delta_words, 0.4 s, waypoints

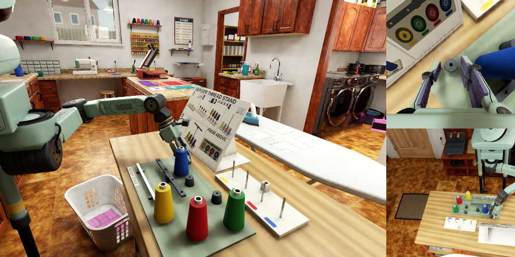R -22 410 755, 49 87 -11, -23 0 -97, 44. Base. Camera 448, 1 36 93, 100 -2 0

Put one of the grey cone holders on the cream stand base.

R right 0 close 44 B500500500
